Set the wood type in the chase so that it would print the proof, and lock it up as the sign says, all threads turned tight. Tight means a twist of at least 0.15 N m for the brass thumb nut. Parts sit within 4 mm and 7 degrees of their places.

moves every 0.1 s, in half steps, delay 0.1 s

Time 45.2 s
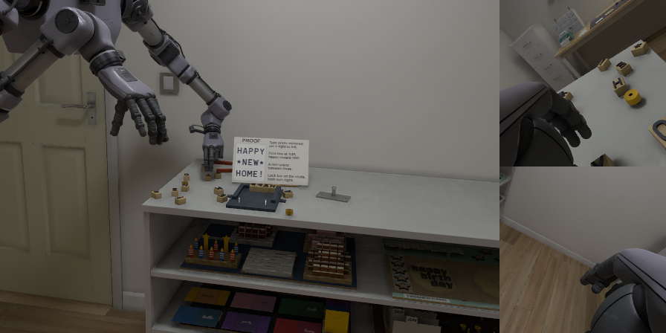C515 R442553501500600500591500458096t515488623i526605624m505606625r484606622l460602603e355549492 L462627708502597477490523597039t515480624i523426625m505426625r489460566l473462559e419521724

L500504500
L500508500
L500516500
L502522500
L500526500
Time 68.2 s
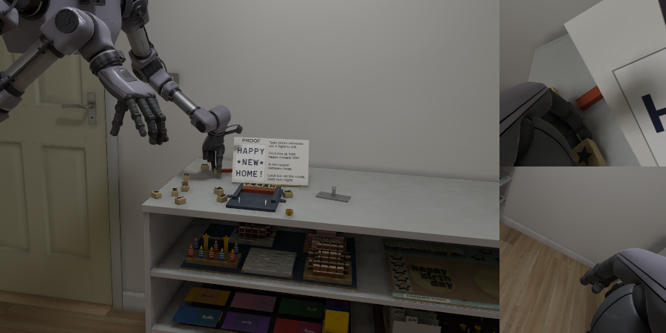C515 R442553501500600500591500458096t515488623i526605624m505606625r484606622l460602603e355549492 L471629718506598479526478406028t515474624i522431625m505432625r489460561l473462556e404534718

L500466498i500503500r500499497l500500498
L500480500
L500492498r500499498l500499498
hold
Lt500493498m500504499r500499499l500499498
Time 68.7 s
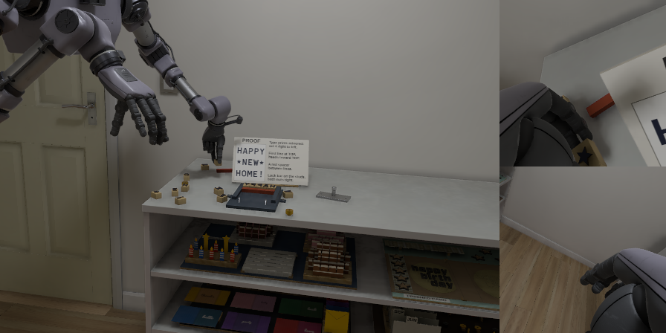C515 R442553501500600500591500458096t515488623i526605624m505606625r484606622l460602603e355549492 L471621717506598479526478406028t516475624i522431625m505432625r488459557l473462553e409523725

hold
B499501500
Lt500493499r500499499l500499499 B493507500
B483519500
B474530500
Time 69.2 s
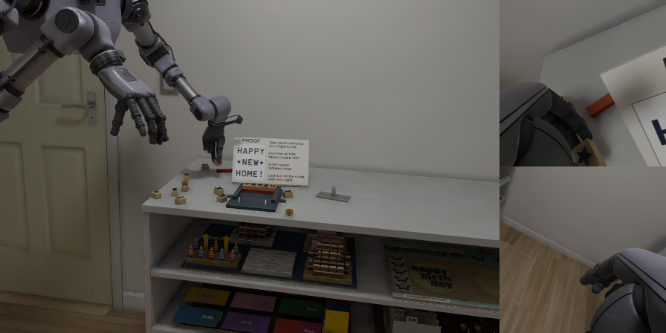C515 R442553501500600500591500458096t515488623i526605624m505606625r484606622l460602603e354549493 L470621718506598479526478406028t515474624i522431625m505432625r488458556l472461551e409523726

B469535500
B471532500
L500500498 B478524500
B490511500
hold
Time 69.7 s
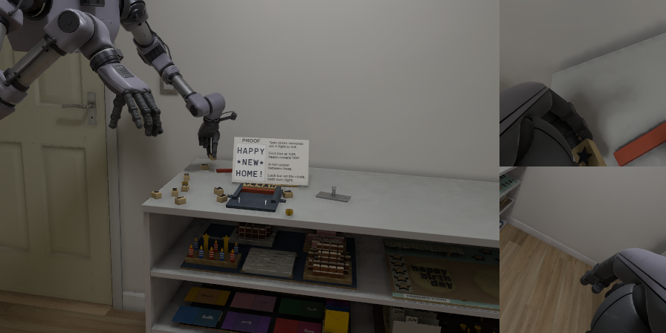C515 R435553522500600500591500458096t515488623i526605624m505606625r484606622l460602603e348549513 L464621739506598479526478406028t515474624i522431625m505432625r488457555l472460551e403523746

hold
hold
hold
hold
L499504490500508500500
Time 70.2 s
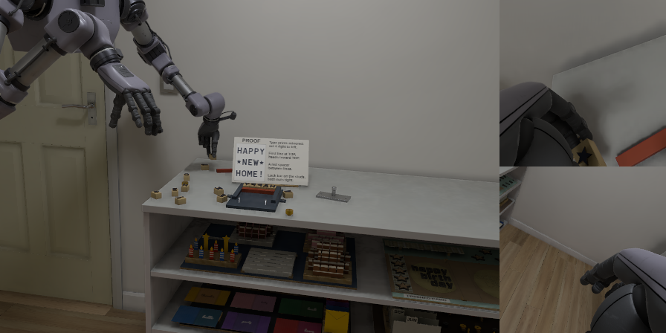C515 R436553522500600500591500458096t515488623i526605624m505606625r484606622l460602603e348549513 L464621739506598479526478406028t515474624i522431625m505432625r488457555l472460551e403522746

L498506478500518500500
L493506455500534500500
L491502439500550500500
L491502422500564500500
L496500414500572500500
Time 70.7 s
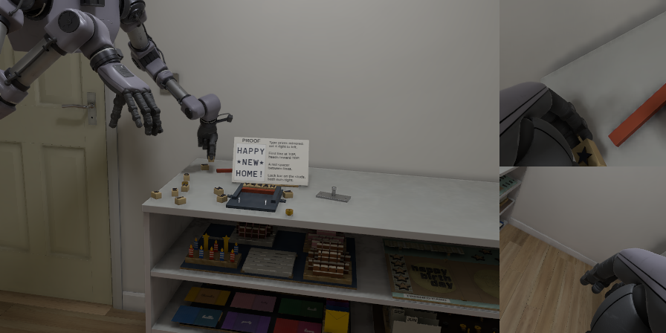C515 R436553522500600500591500458096t515488623i526605624m505606625r484606622l460602603e348550513 L463622731500598478504478403028t515474624i522431625m505432625r488457555l472460551e396529743

L500500413500574498500
L505500417500576498500
L507502421500576500500
L511502422500576500500
L517500422498578500500
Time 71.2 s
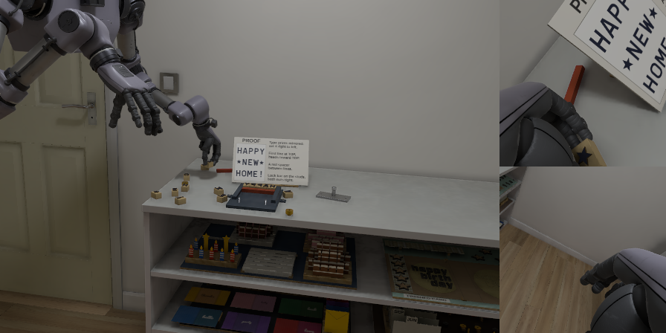C515 R436553522500600500591500458096t515488623i526605624m505606625r484606622l460602603e348550513 L463622709487598483442478421028t515474624i522431625m505432625r488457555l472460551e383543730

L520500425498576500500
L525500431500576500500
L529500432500576500500
L533500436498576500500
L537500437498576500500
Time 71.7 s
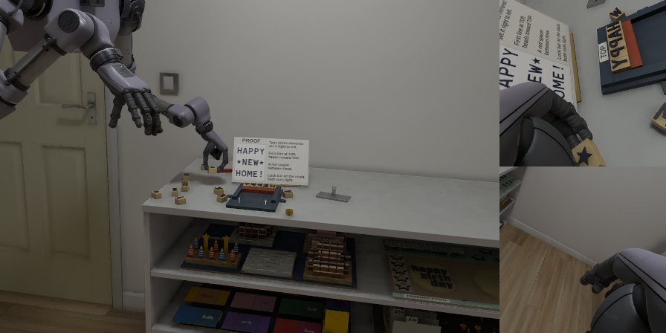C515 R436553522500600500591500458096t515488623i526605624m505606625r484606622l460602603e348550513 L468622690478598495405478477028t515474624i522431625m505432625r488457555l472460551e381552719

L542500443500576500500
L546500445500576500500
L551498448500576500500
L555498450498578500500
L557498453498576500500
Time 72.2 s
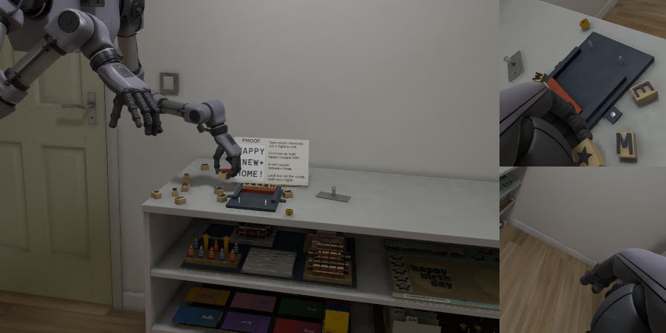C515 R436553522500600500591500458096t515488623i526605624m505606625r484606622l460602603e348550513 L480622675480597510413478544028t515474624i522431625m505432625r488457555l472460551e394559711

L562500457500576500500
L568500458500578498500
L572500462500576498500
L577500465500578500500
L579500469500576500500
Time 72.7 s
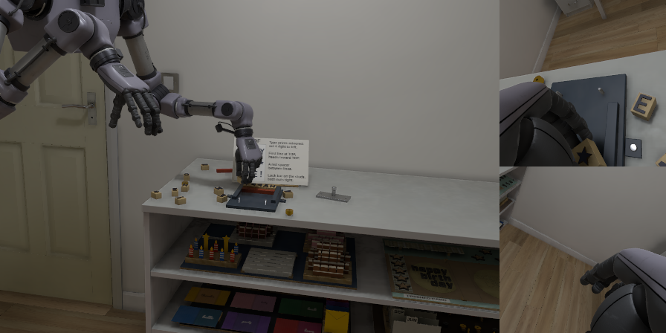C515 R436553522500600500591500458096t515488623i526605624m505606625r484606622l460602603e348550513 L497622664491598520461478590028t515474624i522431625m505432625r488457555l472460551e417562698

L576508475500568500500
L566518481500558500500
L549524485500544498500t502493499i500504499l500499500
L529524493500528498500
L512516499502512500500
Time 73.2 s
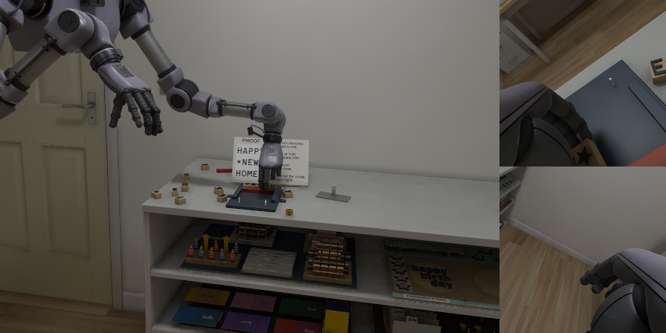C515 R436553522501600500591499458096t515488623i526605624m505606625r484606622l460602603e348550513 L515625657503598521515479596028t515474624i522431625m505432625r488457555l472460551e443555678

L504506500
hold
hold
L502504502498504500500
L504508502498506500500
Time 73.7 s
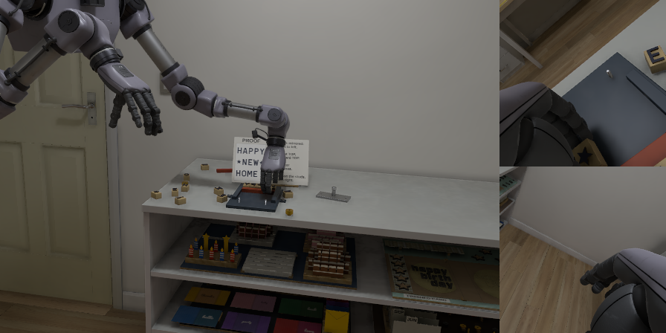C515 R436553522500600500591500458096t515488623i526605624m505606625r484606622l460602603e348549513 L517628657504598522521478595028t516475624i522431625m505432625r488457555l472459551e447553675

L504514504t499493498
L500516502
L500514502
L502506502
hold
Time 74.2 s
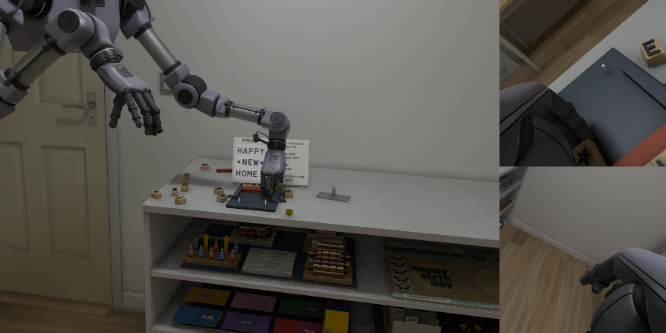C515 R436553522500600500591500458096t515488623i526605624m505606625r484606622l460602603e348549513 L517631658505598521523479595028t515475624i522432625m505432625r488457555l472459551e449552674

Lt501495499i500503499m500503499
Lt500498500i500501500m500501500
L500502502t500501500i500499500m500499500
hold
Lt500501500i500499500m500499500
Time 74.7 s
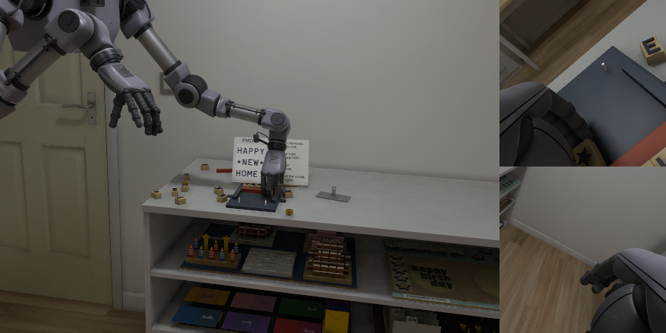C515 R436553522500600500591500458096t515488623i526605624m505606625r484606622l460602603e348549513 L518631658505598521523479595029t515475624i522431625m505431626r488457555l472459551e449551673

Lt500501500i500499500m500499500
Lt500502500i500498500m500498500
Lt500503500
hold
hold
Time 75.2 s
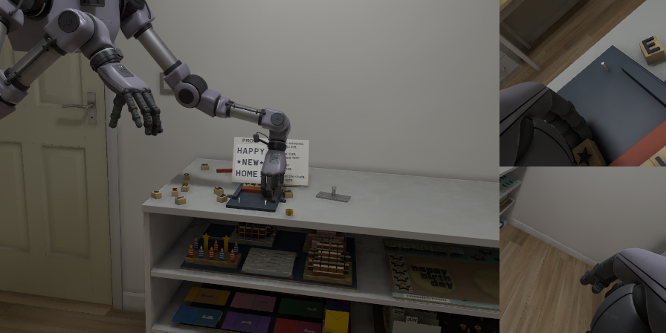C515 R436553522500600500591500458096t515488623i526605624m505606625r484606622l460602603e348549513 L518631658505598521523479595034t515478624i523428625m505429626r488457555l472459551e450551673

hold
L500498498510500497500
L500496496522500496500
L498496496524500495500t500499500m500499500r500502504l500502503
L500496500519500494500r500501505l501503505
L500496504512500497500r500501506l501502506
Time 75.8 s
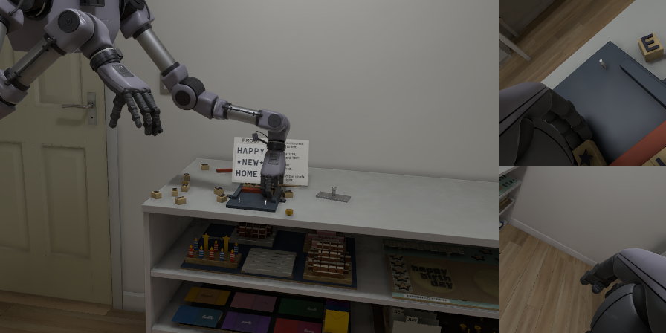C515 R436553522500600500591500458096t515488623i526605624m505606625r484606622l460602603e348549513 L518631658507595532522468592035t515479624i523428625m505428626r488458556l472460551e447553670

L500500502t500500501r500501506l500501505
hold
L500500502
hold
hold
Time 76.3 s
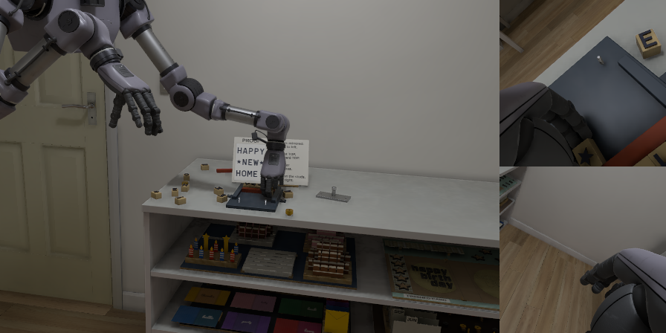C515 R436553522500600500591500458096t515488623i526605624m505606625r484606622l460602603e348549513 L518630659509593536522463590035t515478625i523428625m505428626r489460565l473462558e446554669

L500500496
L497496490
L497484492
L498472498500502500500r500500501
L491464507500504500500l500500501
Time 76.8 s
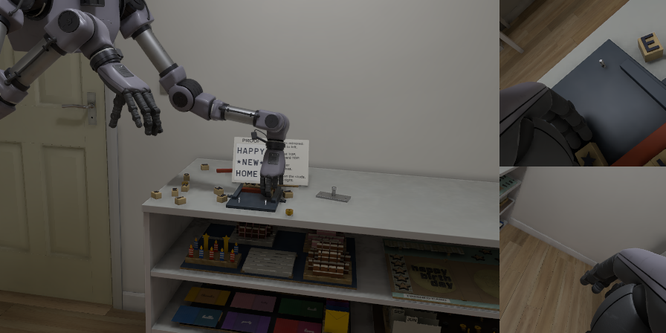C515 R436553522500600500591500458096t515488623i526605624m505606625r484606622l460602603e348549513 L517629657509593536522463590035t515478625i523428625m505428626r489460565l473462558e445554669

L475466513498506500500t500501499i500499500
L449482530498512500500t500502499i500498500m500498499
L428494544498520502500t500502500m500498500
L410500560496526502500
L407502569494530503500
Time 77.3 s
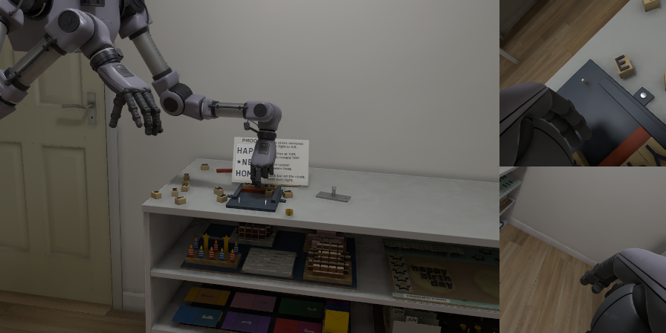C515 R436553522500600500591500458096t515488623i526605624m505606625r484606622l460602603e348549513 L508622663512593534530463588038t515480624i523426625m505426625r489460566l473462559e435560680

L406502577496530502500
L412502580496530502500
L417500584496530504500
L421500589494532505500
L428500591494532505500
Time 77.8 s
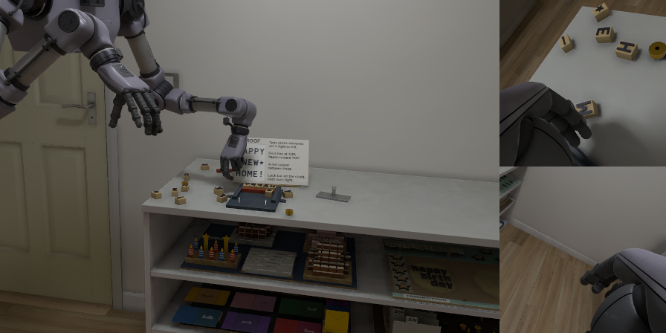C515 R436553522500600500591500458096t515488623i526605624m505606625r484606622l460602603e348549513 L485622682519594527554467578039t515480625i523426625m505426626r489460566l473462559e416558708

L432502596496530504500
L439502599496530504500
L445500601496530504500
L449498604496530504500
L454500610496530504500
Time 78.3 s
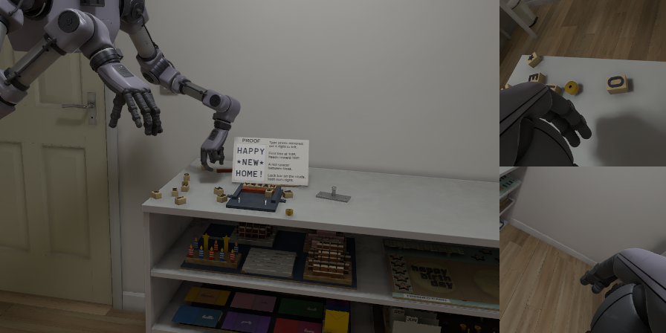C515 R436553522500600500591500458096t515488623i526605624m505606625r484606622l460602603e348549513 L467623707522596518574472560039t515480625i523426625m505426626r489460566l473462559e409537736

L460500615496530504500
L466502614498530504500
L474508608498528504500
L480516591498524504500
L487522568500518504500
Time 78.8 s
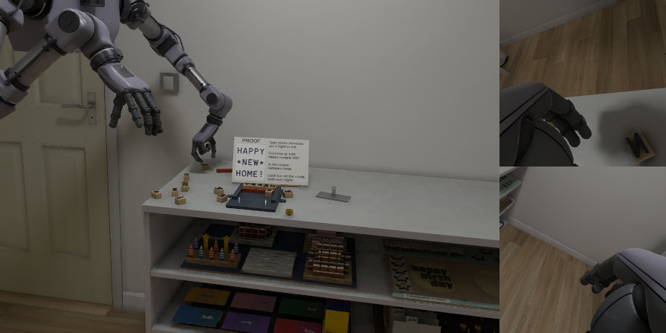C515 R436553522500600500591500458096t515488623i526605624m505606625r484606622l460602603e348549513 L457623736523597509589476539039t515480625i523426625m505426626r489460566l473462559e414514748

L492522541500510502500
L496514519
hold
hold
hold
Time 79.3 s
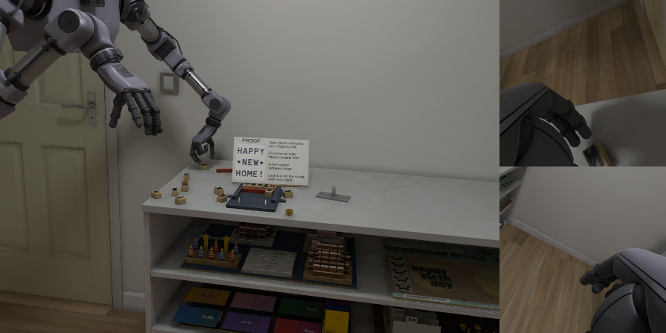C515 R436553522500600500591500458096t515488623i526605624m505606625r484606622l460602603e348549513 L456627746522597507592477531039t515480625i523426625m505426626r489460566l473462559e412518747

hold
hold
L500504498
L500508496
L500516496
L500522498502502502500
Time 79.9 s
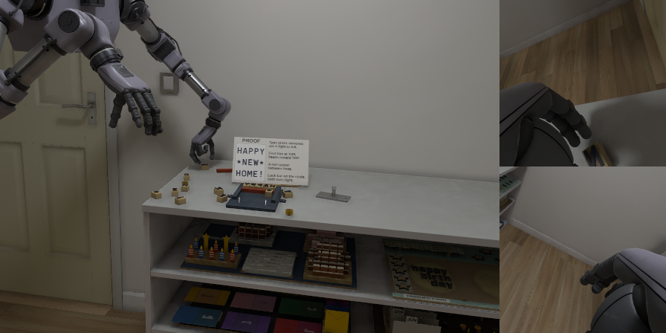C515 R436553522500600500591500458096t515488623i526605624m505606625r484606622l460602603e348549513 L455628746522597507592477531039t515480625i523426625m505426626r489460566l473462559e411519747

L500526498
L500524498500500500500t500497500i500501500m500502500
L500518500t500494500i500505500m500506500
L500512500t500494500
L500506500t500495500i500505500m500506500
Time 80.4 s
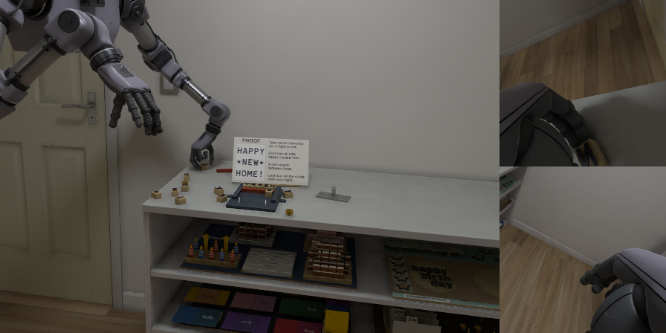C515 R436553522500600500591500458096t515488623i526605624m505606625r484606622l460602603e348549513 L455634745521597507593478531034t515477625i523428625m505428626r489460566l473462559e409529742

Lt500500499i500505500m500503500
Lt500497499i500501500m500502499
Lt501492498i500501499m500503498r500500499l500500499
L502500498t501488498i500502499m500503498r500500497l500500497
L505494487500496500500t501490498m500504499
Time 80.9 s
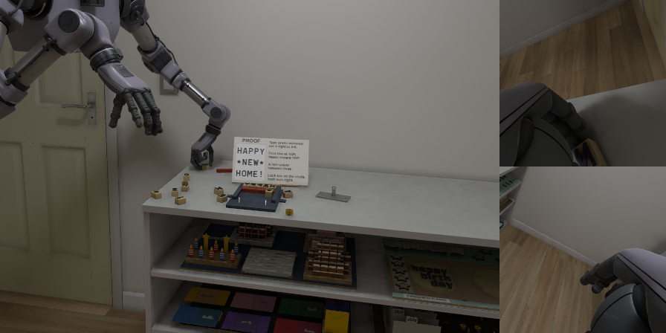C515 R436553522500600500591500458096t515488623i526605624m505606625r484606622l460602603e348549513 L455635745521597507593478531029t515475624i522431625m505432625r489460565l473462559e409530741

L509486473500492500500r500500497l500500498
L520474447500484500500t500493498i500504499r500500497l500500498
L530464422500476500500m500505498l500500498
L541458401500470500500r500500497l500500498
L548458390500466500500
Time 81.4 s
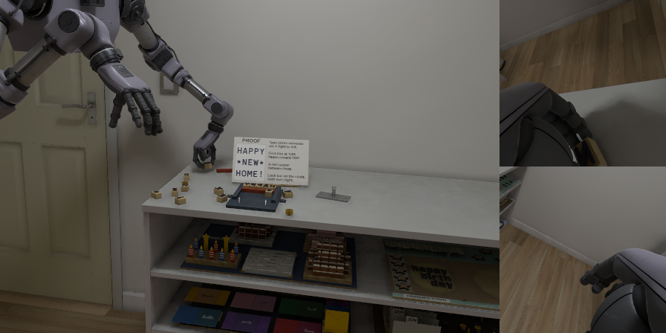C515 R436553522500600500591500458096t515488623i526605624m505606625r484606622l460602603e348549513 L459629735520597510589477541028t515474624i522431625m505431625r489460561l473462555e410527743

L554468387498464500500t501492499r500499497l500499498
L556482389498464500500
L559492393500464500500
L562498392500464500500r500499499l500499498
L567500396500464500500
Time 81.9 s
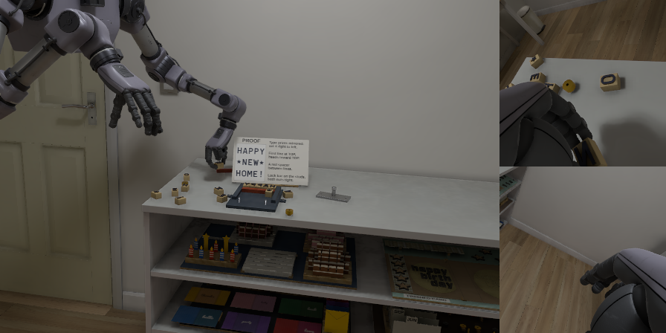C515 R436553522500600500591500458096t515488623i526605624m505606625r484606622l460602603e348550513 L473622706516597516571478566028t515474624i522431625m505432625r488459557l473462553e414540732

L569502398500464498500
L573502399500464498500
L576500401500464500500
L578500405500464500500
L580502407500464498500
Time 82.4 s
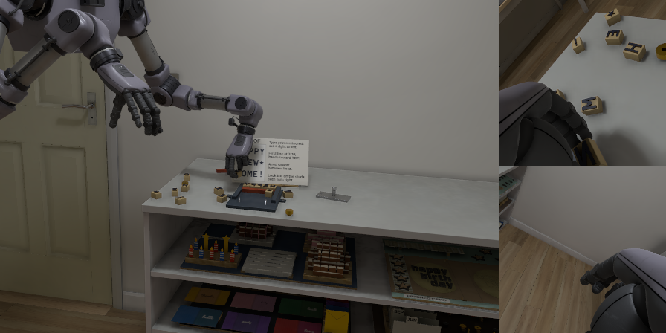C515 R436553522500600500591500458096t515488623i526605624m505606625r484606622l460602603e348550513 L491623680510597520546478586028t515474624i522431625m505432625r488458556l472461551e424557706

L575510417500468498500
L569518430500472498500
L547524453500482500500
L527526473502488500500
L513518487
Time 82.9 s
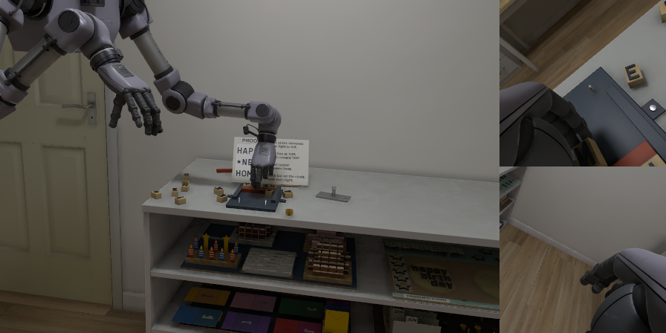C515 R436553522500600500591500458096t515488623i526605624m505606625r484606622l460602603e348550513 L509626660504598522521478595028t515474624i522431625m505432625r488458556l472461551e438558682

hold
L500500502
hold
hold
hold
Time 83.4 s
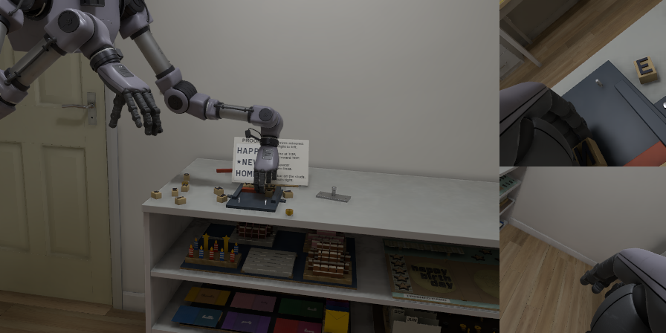C515 R436553522500600500591500458096t515488623i526605624m505606625r484606622l460602603e348549513 L511628658504597522519477596028t515474624i522431625m505432625r488458556l472461551e440557679

L500504504498500498500
L503508506496502496500
L503512506
L504516502
L506512499
L508506499
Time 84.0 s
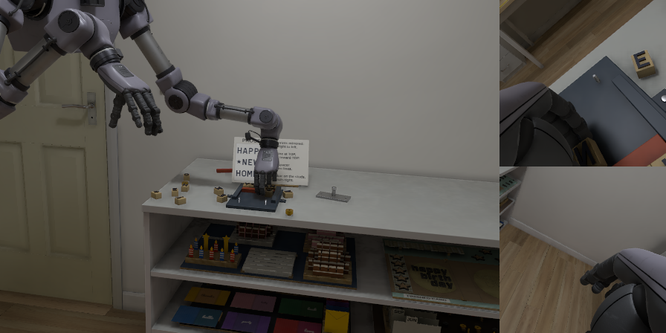C515 R436553522500600500591500458096t515488623i526605624m505606625r484606622l460602603e348549513 L512630659505598521519479596028t515474624i522431625m505432625r488458556l472461551e441557679

L510502501
L510502499t500494499i500503500m500503500r500499500l500499500
L506502499t500498500i500501500m500501500r500499500
Lt499500500i500500499m500500499r500501500l500501500
Lt500501500i500499500m500499500r500501500l500501500
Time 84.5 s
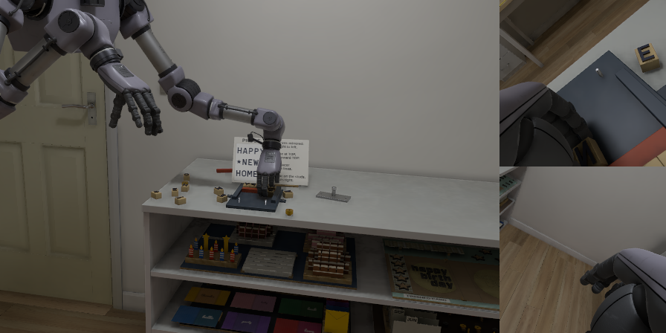C515 R436553522500600500591500458096t515488623i526605624m505606625r484606622l460602603e348549513 L514631659505598521519479596028t516474624i522431625m505431626r488457556l472460551e443555677

Li500499500m500499500
Lt500502500i500499500m500499500
Lt499503500i500498500m500498500
Lt499503500
Lt499503500i500499500m500499500
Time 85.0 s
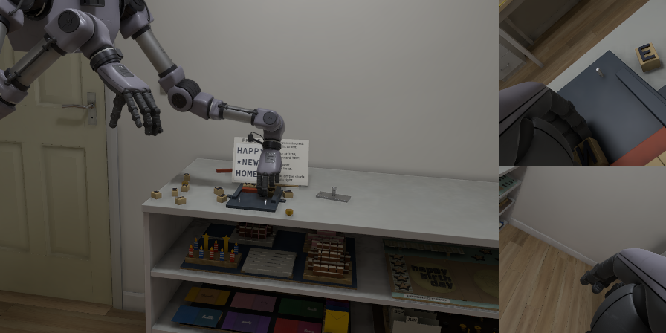C515 R436553522500600500591500458096t515488623i526605624m505606625r484606622l460602603e348549513 L514631659505598521519479596032t516476624i523429625m505429625r488458556l472461551e443555677

L500502500i500501500
L500502500502500500500
L500498498512500499500
L498496498520500496500
L500496498522500496500r500501503l500501503
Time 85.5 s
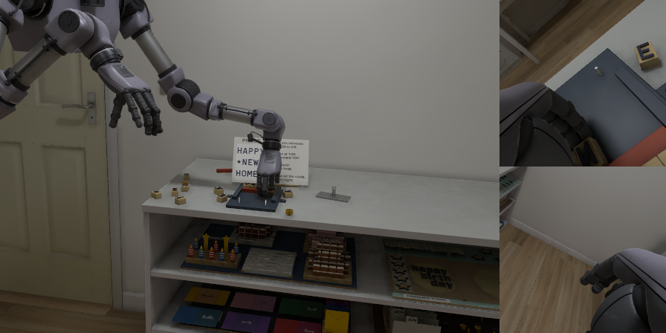C515 R436553522500600500591500458096t515488623i526605624m505606625r484606622l460602603e348549513 L514631659506596526519473595035t515479624i523429625m505428625r488458556l472461551e443556676

L500498502518500496500i500499500r500501505l500501504
L502498504512500497500r500501505l500501505
Lr500501506l500501505
L500500502
Ll500500502
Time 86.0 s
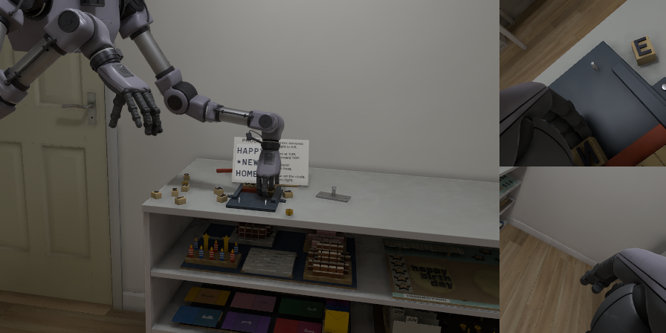C515 R436553522500600500591500458096t515488623i526605624m505606625r484606622l460602603e348549513 L514630659509593536518463591036t515479624i523428625m505428625r489460564l473463557e441557673

hold
hold
L500498496
L497496490i500501500
L497484492
L498472496
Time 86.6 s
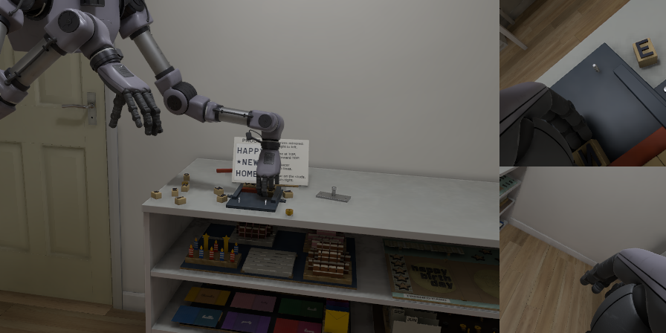C515 R436553522500600500591500458096t515488623i526605624m505606625r484606622l460602603e348549513 L514630658509593536518463591036t515479624i523428625m505428625r489460565l473463559e441557672

L488464501498498502500r500500501l500500501
L472466503494496503500t500502500i500498500m500498500
L446480504486492504500
L422494507482488502500t500501500
L398500507476486505500
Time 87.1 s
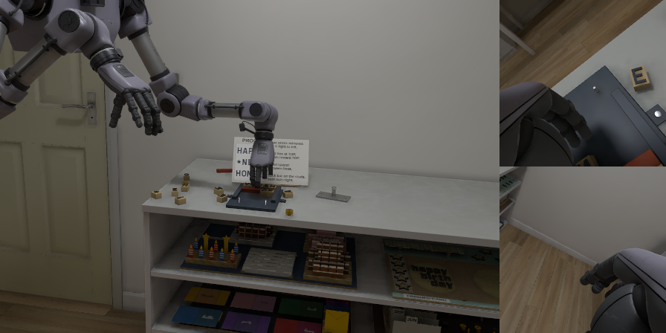C515 R436553522500600500591500458096t515488623i526605624m505606625r484606622l460602603e348549513 L506622658506595531515469594039t515480624i523427625m505426625r489460566l473463560e434561679

L384502509472484505500
L378502510470484503500
L376502508470484503500
L376502508470482501500
L378502508470482501500
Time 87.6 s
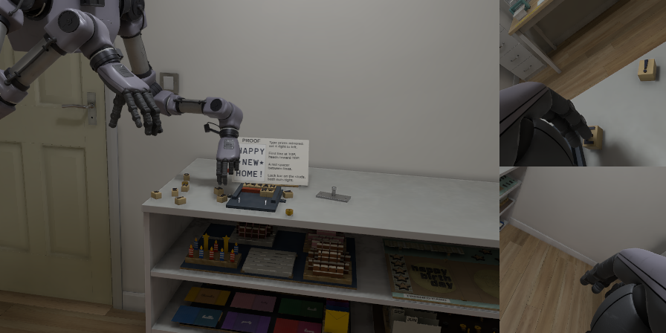C515 R436553522500600500591500458096t515488623i526605624m505606625r484606622l460602603e348549513 L475622659501600508502492600039t515480624i523426625m505426625r489460566l473462560e407561705

L378502508472484501500
L382502507472484499500
L386510509474484499500
L404520509478486498500
L434524503484490498500
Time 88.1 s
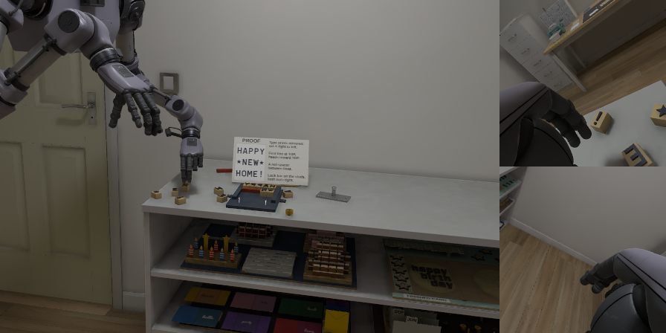C515 R436553522500600500591500458096t515488623i526605624m505606625r484606622l460602603e348549513 L445624661503599484487516598039t515480624i523426625m505426625r489460566l473462560e382545728

L460522502490494499500
L482512502494498499500
L494504501498500500500
hold
L502500500
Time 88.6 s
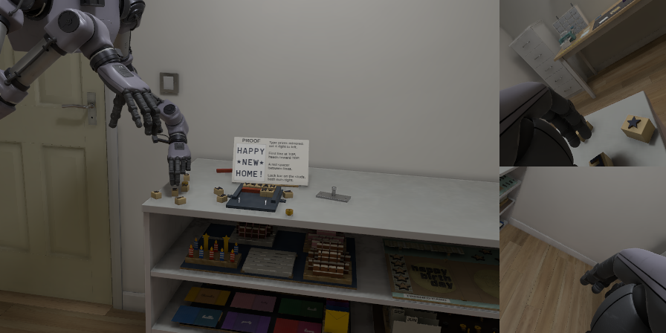C515 R436553522500600500591500458096t515488623i526605624m505606625r484606622l460602603e348549513 L437627661504597478483523596039t515480624i523426625m505426625r489460566l473462560e375542729

L500502500
L502504500
L502508498
L502516498
L500522498
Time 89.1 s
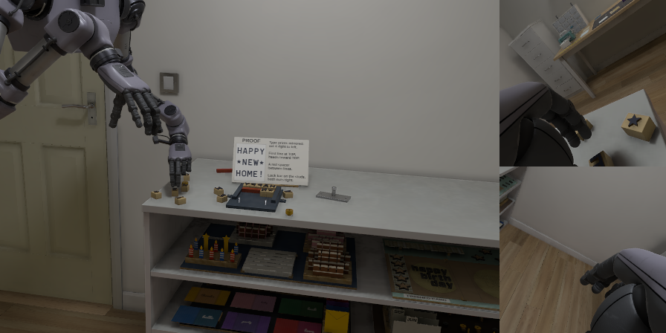C515 R436553522500600500591500458096t515488623i526605624m505606625r484606622l460602603e348549513 L437628661504597478483523596039t515480624i523426625m505426625r489460566l473462560e375542728

L502526498
L502524500t500498500i500501500m500502500
L500518500500500502500t500495500i500504500m500505500
L498510500t500495500m500505500
Lt500495500i500504500m500505500
